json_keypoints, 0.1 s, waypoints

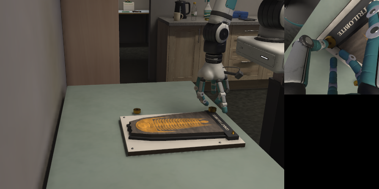R 357 130 924, -1 0 -100, 98 -18 0, 33, tips 0 -24 146, 96 -32 141, 17 16 145, -11 23 146, -98 -32 141. Base. Camera 778 1145 1332, -15 -93 -34, -99 16 1
{"arm": {"points": [358.0, 130.1, 1043.8, 331.4, 134.8, 923.9, 383.3, 125.3, 923.7], "thumb": [0.0, -24.4, 145.6], "index": [96.4, -31.5, 141.3], "middle": [17.3, 15.8, 145.0], "ring": [-10.7, 23.0, 146.4], "little": [-97.8, -32.0, 141.4]}, "base": [0.0, 0.0, 0.000]}

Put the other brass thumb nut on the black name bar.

{"arm": {"points": [418.8, 110.1, 1051.5, 390.0, 106.9, 931.7, 446.4, 112.7, 931.4], "thumb": [0.0, -25.1, 145.6], "index": [111.3, -35.8, 130.8], "middle": [16.3, 21.2, 146.5], "ring": [-14.6, 22.0, 146.4], "little": [-111.3, -36.6, 130.6]}, "base": [0.8, 0.2, 0.000]}
